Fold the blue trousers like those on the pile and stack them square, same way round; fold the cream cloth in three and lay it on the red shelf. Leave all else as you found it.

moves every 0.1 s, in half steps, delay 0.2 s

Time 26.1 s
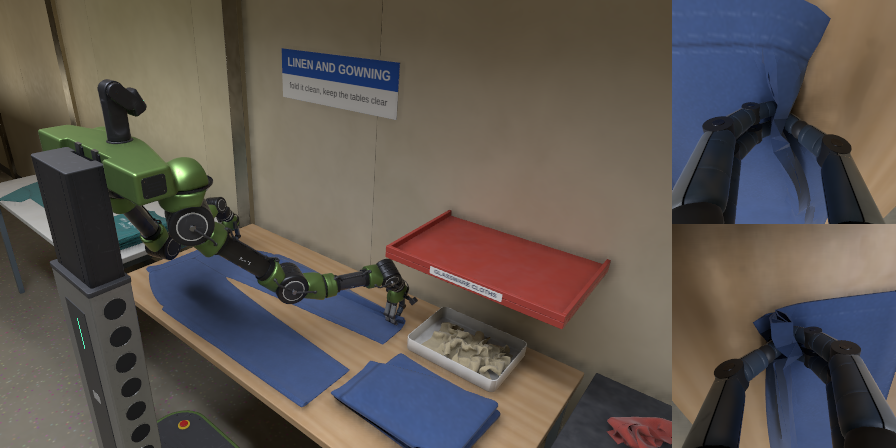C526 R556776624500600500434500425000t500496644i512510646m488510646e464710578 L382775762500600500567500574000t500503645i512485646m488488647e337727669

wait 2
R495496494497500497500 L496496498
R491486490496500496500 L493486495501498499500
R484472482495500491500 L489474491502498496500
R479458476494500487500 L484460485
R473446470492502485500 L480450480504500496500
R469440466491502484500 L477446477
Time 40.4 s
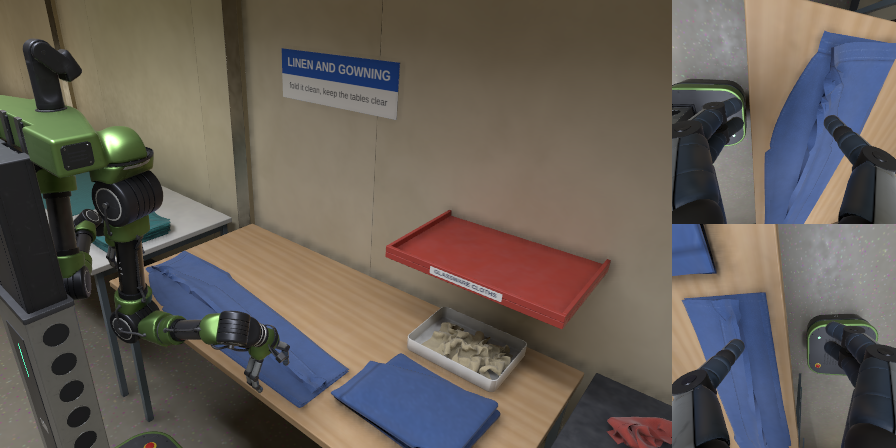C526 R457742514512598513434517427088t500447646i512552647m488552647e364710531 L302744673517597519564474572089t500554646i512448647m488448646e303705567

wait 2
R504498504 L498496513
R511498512 L497492527
R521498524 L503488545
R529498533 L511488560
R540498542 L529488571
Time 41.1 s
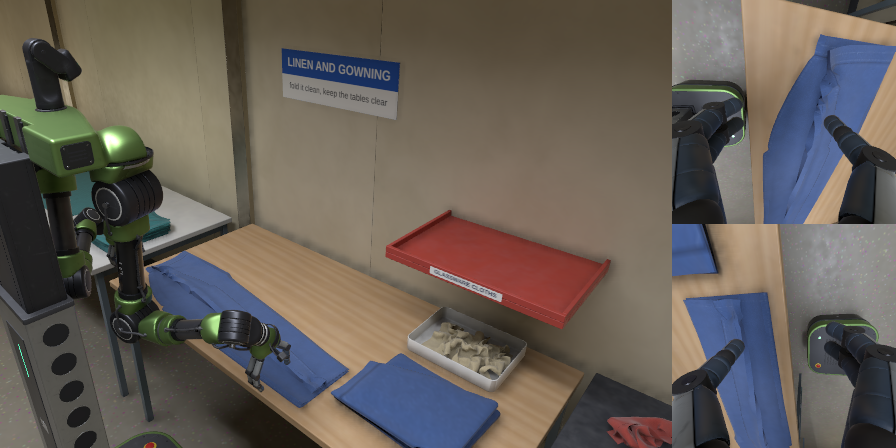C526 R459741515511599513434517427088t500447646i512552647m488552647e365710530 L302743676517597520564474572089t500554646i512448647m488448646e302707571

R547500549 L544490576499502501500
R549502555499500501500 L561496574498508504500
R548504556496500504500 L570498569495512507500
R544510558494500505500 L579502561495514510500
R541512557494500503500 L582504555495516510500
